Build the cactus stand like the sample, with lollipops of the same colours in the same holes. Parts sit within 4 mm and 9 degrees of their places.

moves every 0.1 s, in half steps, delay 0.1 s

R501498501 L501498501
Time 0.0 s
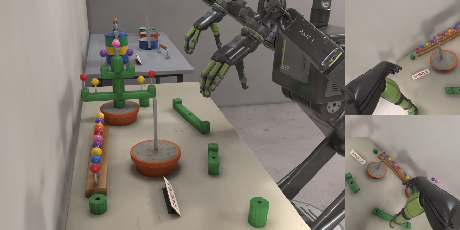C522 R535571578501600500406501465096t515488623i521606624m504606625r487607622l472604602e548531663 L543572479500600499593500535096t515512623i521394624m504394625r487393622l472396602e623566463

B503503500
B509509500
B518518500
B527527500
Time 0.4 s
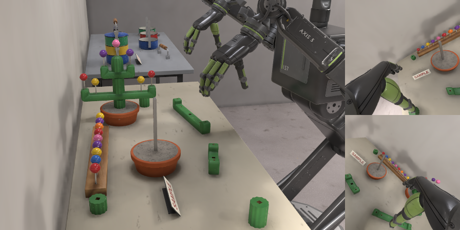C522 R535571577501600500406500465096t515488623i521606624m504606625r487607622l472604602e547531661 L542572478500600499593500536096t515512623i521394624m504394625r487393622l472396602e622566461

B535534500
B540539501
R499500499 L499500499 B544543501
B545544500
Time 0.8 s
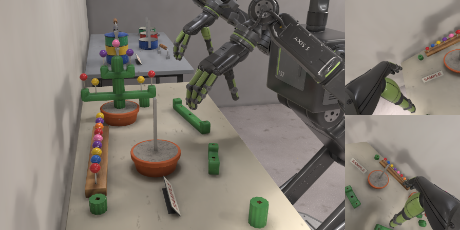C522 R524571554501600500407501464096t515488623i521606624m504606625r487607622l472604602e538531642 L532572455500600499593500536096t515512623i521394624m504394625r487393622l472396602e614566443

B544543500
B542541500
B538537501
B531531500
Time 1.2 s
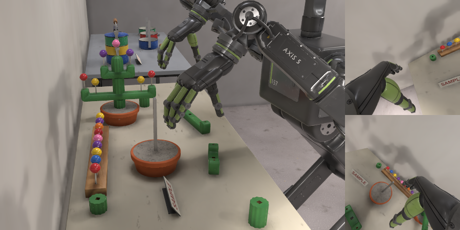C522 R514571532501600501407501464096t515488623i521606624m504606625r487607622l472604602e527531618 L522573434500600500593500536096t515512623i521394624m504394625r487393622l472396602e603566419

B523523500
B515514500
B506506500
hold
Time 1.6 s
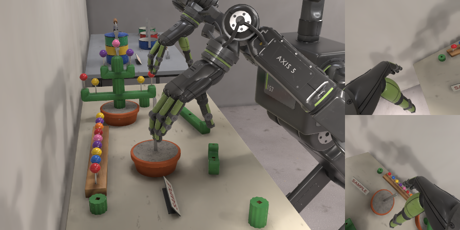C522 R508571518501600501407501464096t515488623i521606624m504606625r487607622l472604602e520531605 L515573419500600500593500536096t515512623i521394624m504394625r487393622l472396602e596566405

hold
hold
hold
hold
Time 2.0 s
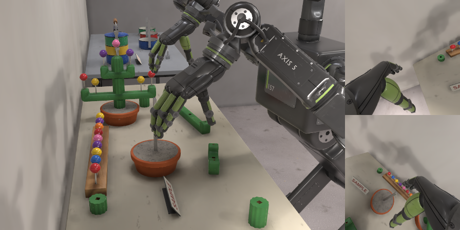C522 R508571519501600500407501464096t515488623i521606624m504606625r487607622l472604602e520531604 L516572420500600499593500536096t515512623i521394624m504394625r487393622l472396602e596566404

hold
hold
hold
hold
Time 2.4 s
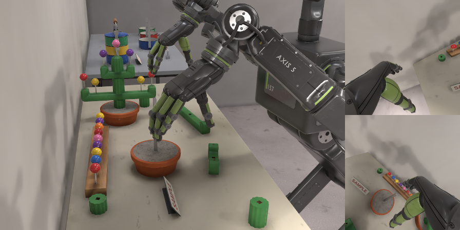C522 R508571519501600500407501464096t515488623i521606624m504606625r487607622l472604602e520531604 L516572420500600500593500536096t515512623i521394624m504394625r487393622l472396602e596566404

Li501500500r500508501l500501501
Li502500500m501500500r500538496l502520507
Lm502500500r502563471l505552499
Li502500500r502555450l507563472
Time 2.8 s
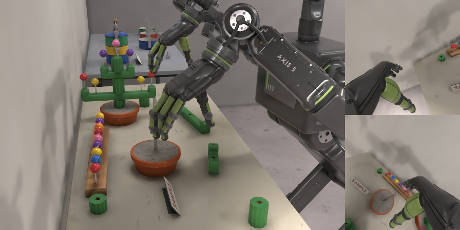C522 R508571519501600500407501464096t515488623i521606624m504606625r487607622l472604602e520531604 L516572420500600499593500536096t515512623i522395624m504394625r487417622l473407607e596566404

Lr502529454l505543453
Lr501507474l502516460
Lr501501493l500501483
Lr501500498l501500497
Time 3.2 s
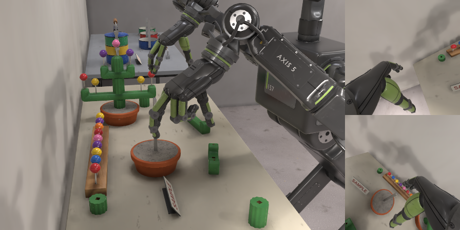C522 R508571519501600500407501464096t515488623i521606624m504606625r487607622l472604602e520531604 L516572420500600499593500536096t515512623i524395624m506394625r490460571l478461564e596566404

R499490510 L489508509501498501500t500489501i500515501m500512500r500499495l501499496
R493472524 L469524523504496504500t500488501
R486458540 L452540534509492506500t500487501i500513500m500512500
R482452552 L444550540513486510500t500497500i500499500m500501500
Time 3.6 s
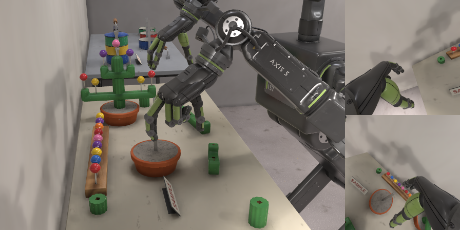C522 R507569521501600500407501464096t515488623i521606624m504606625r487607622l472604602e521531606 L512575422499600501593501537084t515504624i524407626m506403625r490460567l479461560e594567405

R483456554 L441558540516482513500t500492501i500502500m500504500r500500498l500500499
R488466547 L442560539520480514500t500497500m500501500r500500499l500501500
R492478531 L444564537521478515500t500492500i500506500m500505500r500500499l500500499
L447566534521478515500t500489500i500507500m500506500r500500497l500500497
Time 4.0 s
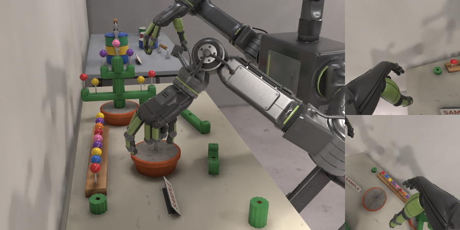C522 R503559532501600500406501465096t515488623i521606624m504606625r487607622l472604602e524532615 L497589431488598514586503550071t515495625i524411625m506408625r490460565l479461559e588575408

L449570534518480515500t500499500i500501500m500502500r500500501l500500501
L451570533518480515500t500504500i500497500
R501498501 L451572533520480514500r500500502l500500502e483544520
L451572533520480514500r500500501
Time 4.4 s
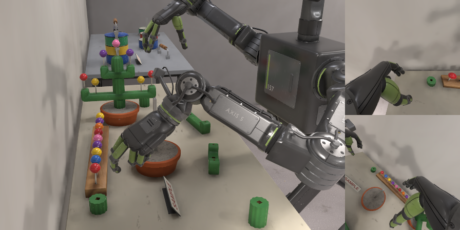C522 R503559533501600500407501465096t515488623i521606624m504606625r487607622l472604602e525533616 L487603438476594524578504562065t515492625i524413626m506411625r490460565l479461559e583585412

L454572533516482513500
L455576531514484511500
L454574530514486511500
L456576530513488510500
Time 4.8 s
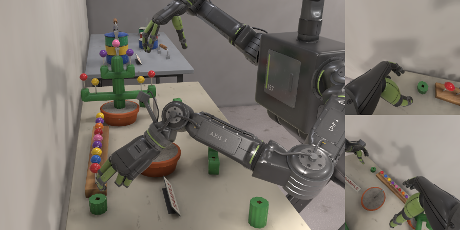C522 R502559533501600500406501465096t515488623i521606624m504606625r487607622l472604602e525532616 L474622447463587533568501573070t515495625i524411626m506410625r490460566l478461559e579595418

L462570527509490508500
L470556521e480524531
L480538514501496501500
L492514506
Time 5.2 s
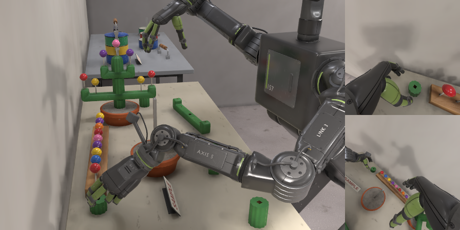C522 R502559533501600500406501465096t515488623i521606624m504606625r487607622l472604602e525532616 L466636452458583535564500577070t515495625i524411626m506410625r490460566l478461559e574604426

hold
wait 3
R503498500 L503496500
L503494500
R506496500
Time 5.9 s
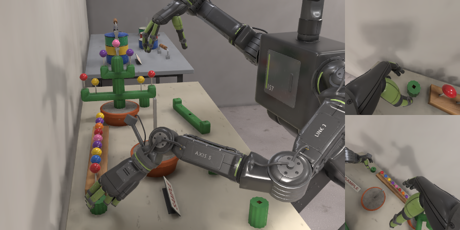C522 R502559533501600500406501465096t515488623i521606624m504606625r487607622l472604602e525532616 L465637452457583535563500577070t515495625i524411626m506410625r490460566l478461559e573604428

L503496500
R503498500
hold
L499508507t500496500i500504500m500505500
L492528520500502503500
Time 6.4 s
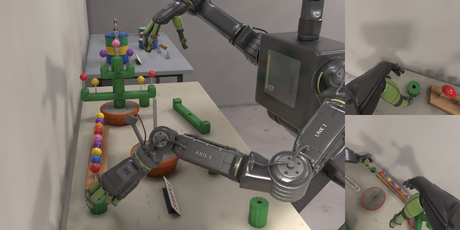C522 R503559533501600500407501465096t515488623i521606624m504606625r487607622l472604602e525532616 L465637452457583535563500577070t515495625i524411626m506410625r490460566l478461559e573604428

L485542527i500504500
L482542524t500497500i500504500m500505500
L482534519t500497500i500505500m501505500
L489524511t500497500m501505500
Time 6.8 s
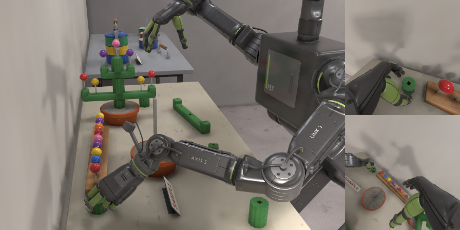C522 R503559533501600500406501465096t515488623i521606624m504606625r487607622l472604602e525532616 L462645457457583536564500577061t515492625i524415626m506416625r490460566l478461559e571608433

L494512506t500497500i500505500m500505500
L500504503t500497500i500505500m500505500
Lt500496500i500505500m500505500
Lt500496500i500505500m500505500
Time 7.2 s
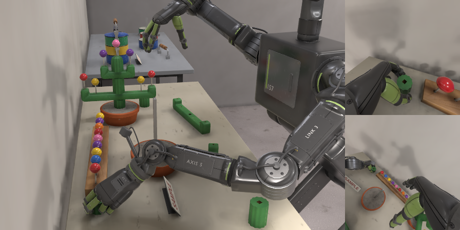C522 R503559533501600500406501465096t515488623i521606624m504606625r487607622l472604602e525532616 L460648459457583536564501577053t515489625i524420626m506421625r490460566l478461559e569609436

Lt500496500i500505500m500505500
Lt500495500i500506500m500505500
Lt500500499i500506500m500502500
Lt500496499i500502499m500502499
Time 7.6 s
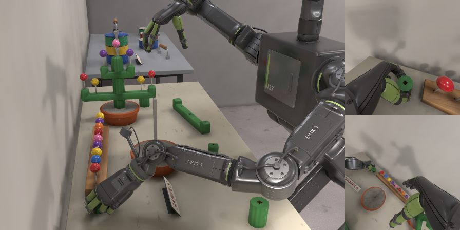C522 R503559533501600500407501465096t515488623i521606624m504606625r487607622l472604602e525532616 L460648459457583536564501577043t515485625i524427626m506427626r490460566l478461559e569609436

Lt500489499i499503499m500504499r500499498l501500498
L501492499t501485498i499503499m500505498r500500497
L501482499t501488499m500504499l501500497
L507466507500502500500t501490499i500505499m500505499r500500497
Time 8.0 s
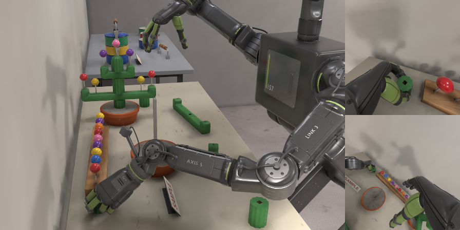C522 R503559533501600500406501465096t515488623i521606624m504606625r487607622l472604602e525532616 L460648459457583536564501577041t515484624i524427625m506428625r490460564l479461558e569609436

L519448521500504500500t501492499r500500497l501500498e500480483
L527430535500512500500r500500497l500500498
L533420544500524500500t501493499i499504499r500500497l500500498
L533418544500530500500m500504499l500500498
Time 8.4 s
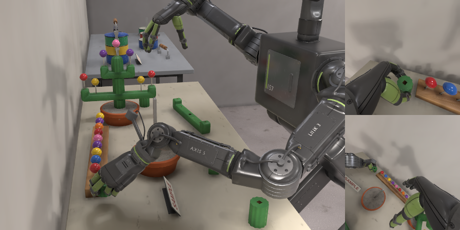C522 R503559533501600500407501465096t515488623i521606624m504606625r487607622l472604602e525532616 L464636465459583538569501572041t515484624i524428625m507428626r490460561l479461555e570606432

L531420545500534500500i499503500r500499498l500499498
L531426545500536500500
L530432544500538500500r500498499e498464482
L529438539500538500500e496462484
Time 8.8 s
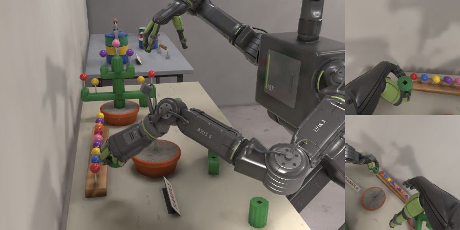C522 R503559533501600500406501465096t515488623i521606624m504606625r487607622l472604602e525532616 L471619475470583547585501553042t515484624i524427626m507428626r490459559l479460553e571599427

L529440539500536500500m500503499
L529442539500536500500t500493499
L526446539500536500500
L526448539501536499500l500500501
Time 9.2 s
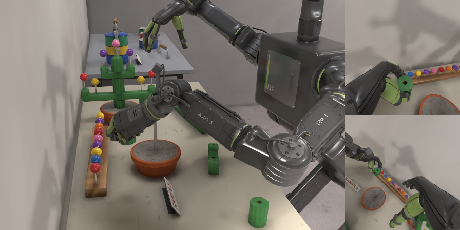C522 R503559533501600500406501465096t515488623i521606624m504606625r487607622l472604602e525532616 L476608483482583553595501531042t515484624i524427626m507428626r490458558l479460553e570592425

L527448541501536499500
L529448542500536500500
L530448544501536501500
L531448545500536500500
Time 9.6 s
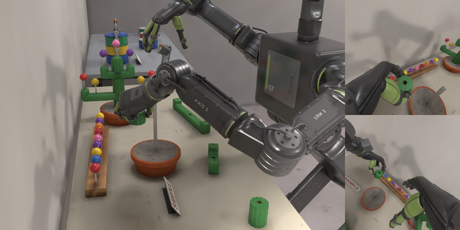C522 R503559533501600500406501465096t515488623i521606624m504606625r487607622l472604602e525532616 L483596493500583556600500500042t515484624i524427626m507428626r490458558l478460553e566587426

L534448551500536500500
L536452552500532500500
L534460548500522500500
L524470532500512500500
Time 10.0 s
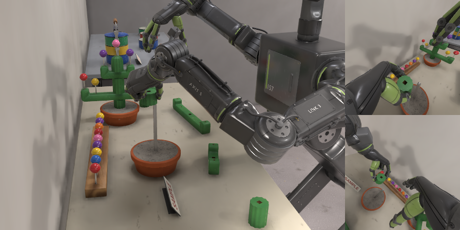C522 R503559533501600500406501465096t515488623i521606624m504606625r487607622l472604602e525532616 L491586504513583554597500476042t515484624i524427626m507428626r490458558l478460554e562583431

L513486513
L504496501
hold
hold
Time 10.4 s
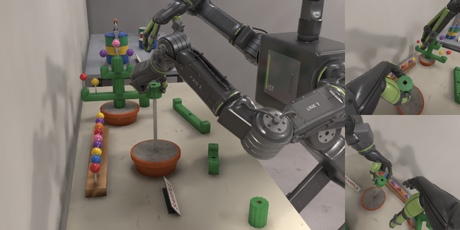C522 R503559533501600500407501465096t515488623i521606624m504606625r487607622l472604602e525532616 L493583507515583554596500472042t515484624i524427626m507428626r490458558l478460554e560581432

hold
L503504528500506503500
L505510555499512504500e480500528
L503512545497508503500e485496521
L502510521
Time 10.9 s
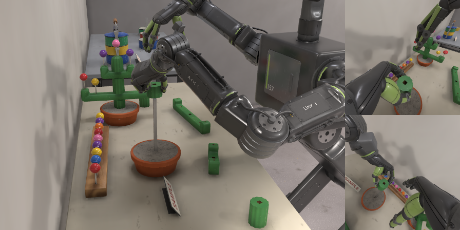C522 R503559533501600500406501465096t515488623i521606624m504606625r487607622l472604602e525532616 L493584511516583553595501469042t515484624i524427626m507428626r490458558l478460554e558581435

L500510506
L501508501
L500508500
L501510501
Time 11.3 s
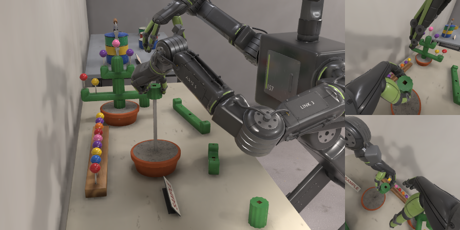C522 R503559533501600500407501465096t515488623i521606624m504606625r487607622l472604602e525532616 L493587516517584552595501467042t515484624i524427626m507428626r490458558l478460554e557582436

L501510501
L503510500
L501510499
L501510499
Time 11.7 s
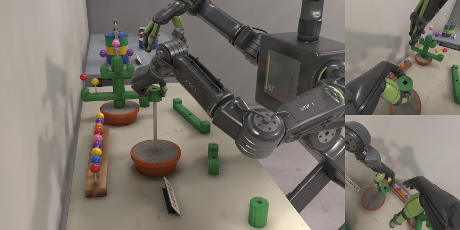C522 R503559533501600500407501465096t515488623i521606624m504606625r487607622l472604602e525532616 L493590516517584552595501467042t515485624i523428626m507428625r490458558l478460554e558583437

hold
hold
hold
L501514499
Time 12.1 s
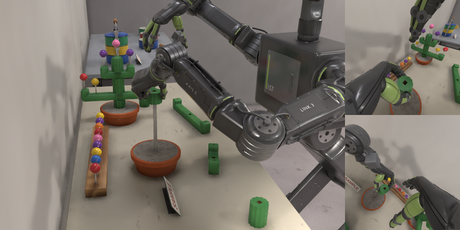C522 R503559533501600500406501465096t515488623i521606624m504606625r487607622l472604602e525533616 L492591516517584552595501467042t515485624i523428626m507428625r490458558l478460554e558584436

L501532499
L501554499
L501568499
L501576499
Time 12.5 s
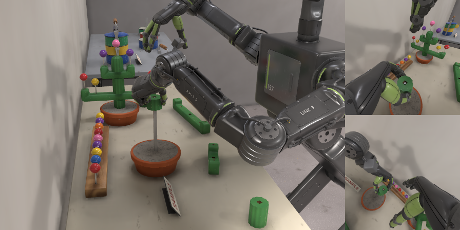C522 R503559533501600500406501465096t515488623i521606624m504606625r487607622l472604602e525533616 L492598516517584552594501467042t515485624i523428626m507428625r490458558l478460554e559588436

L501576499
L500576500
L500576500
L501576499
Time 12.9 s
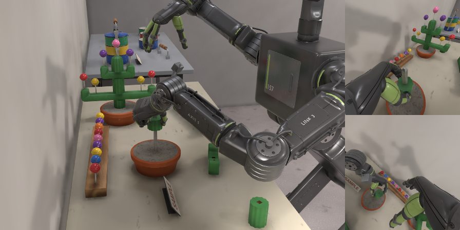C522 R503559533501600500406501465096t515488623i521606624m504606625r487607622l472604602e525533616 L493616516517584552594501467042t515485624i523428626m507429625r490458558l478460554e563598436

L501574499e514532503
L500556500e511522503
L500534500e506512503
L500518500e503508503
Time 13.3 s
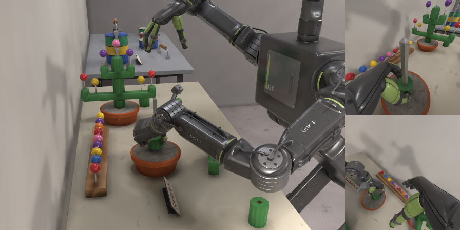C522 R503559533501600500407501465096t515488623i521606624m504606625r487607622l472604602e525533616 L493631516517584551594501467042t515485624i523428626m507429625r490458558l478460554e566605437

L501510499t500492500
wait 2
Lt500496500i500501500m500501500
L500496497t500500499i500501500m500501500
L499490496t500502500i500498500m500498500
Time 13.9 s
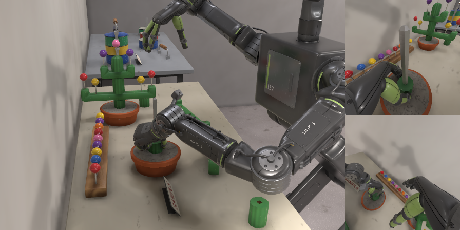C522 R503559533501600500406501465096t515488623i521606624m504606625r487607622l472604602e525533616 L493634516517584552594501467042t516486625i523428626m507429625r490458558l478460554e566606437

L499484493t500504500i500496500m500495500
L497470483t500507500i500488500m500488500r500500502l500500501
L497458475m500489500l500500502
L494452472t499501500
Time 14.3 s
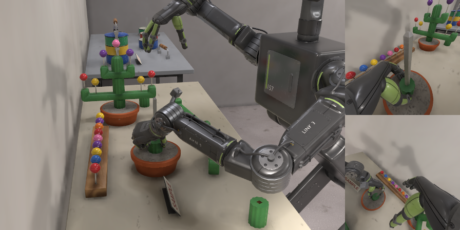C522 R503559533501600500406501465096t515488623i521606624m504606625r487607622l472604602e525533616 L492631514517584551594501467051t516490624i524424626m507424625r490458559l478460554e566605436

L494454475t499497500r500500502
L498472484l500500502
L503490494r499500502
Lr499500502
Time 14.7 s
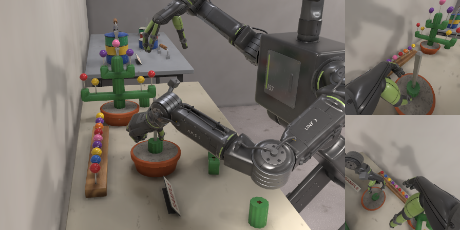C522 R503559533501600500407501465096t515488623i521606624m504606625r487607622l472604602e525533616 L490623509517584551594501467059t515491624i524416626m507417625r490458561l478460556e565601434

Ll500500502
Lr500500502
hold
Ll501501501
L501500499r500501501
hold
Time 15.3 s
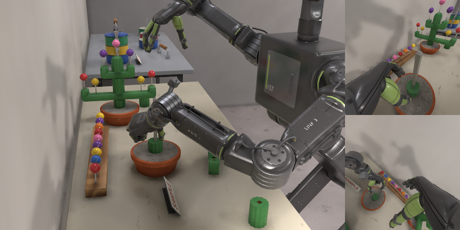C522 R503559533501600500406501465096t515488623i521606624m504606625r487607622l472604602e525533616 L490623509517584551594501467058t515490624i524416626m507417625r490458564l478460559e565601434

Lr500501501
Lr500501501
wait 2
Ri501500500r500492501l500499501
Ri502500500m501500500r500462496l502480507
Rm502500500r502437471l505448499
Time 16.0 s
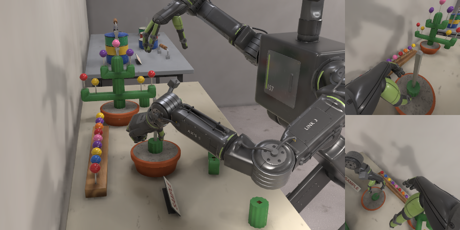C522 R503559533501600500406501465096t515488623i521606624m504606625r487605622l472604602e525533616 L490623509517584551594501467058t515490624i524416626m507417625r490460566l479461559e565601434

Ri502500500m502500500r502445450l507437472
Rr502471450l505456452
Rr501494474l502485459
Rl500500480
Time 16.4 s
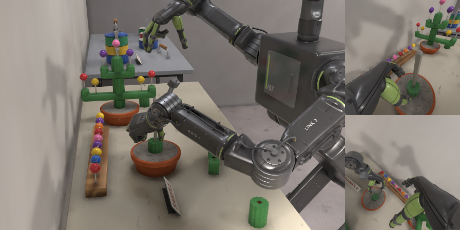C522 R503559533501600500406501465096t515488623i524605624m506606625r489540577l479539580e525533616 L490623509517584551594501467058t515490624i524416626m507417625r490460566l479461559e565601434

Rr501500498
R506506514t500511501i500485501m500488500r500501496l501500498 L513490490
R512520542499500499500t500512501 L528478472
R516534569497500497500t500513501i500487500m500488500r500500498e525540572 L545468454
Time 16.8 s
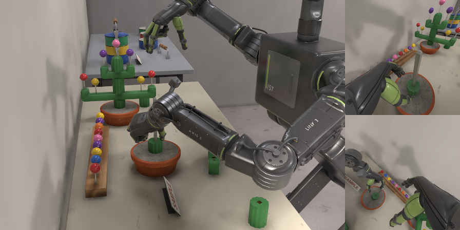C522 R503560535501600500407501465091t515493624i524597626m506600625r490540567l479539560e525533617 L492622508517584552595501467058t515490624i524416626m507417625r490460566l479461559e566601433

R519544583496498496500t500512500i500497500m500488500 L556464446
R519550586494498494500t500506500i500495500m500495500 L562464440
R518554585493500493500t500505500m500495500 L562470437
R516560583493500490500i500499500m500499500 L562474434
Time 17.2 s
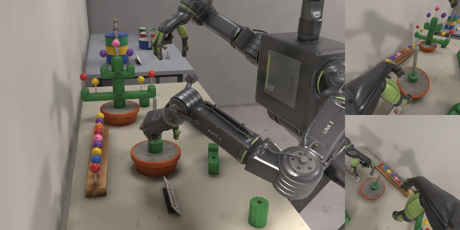C522 R506569551504600497407502464068t515505624i524589626m506588625r490540566l479539560e532545635 L502615497516584552595502468058t515490624i524416626m507417625r490460566l479461559e576599422

R516560580493498490500t500507500i500498500m500496500r500500498l500500499 L562478434e566484450
R518562579493498493500t500502500m500499500r500500499l500500499 L563484433
R518564579493498493500t500507500i500495500m500496500r500500498l500500499 L565488432
R516566578494498492500t500498500i500499500m500499500r500500501l500500501 L560494439
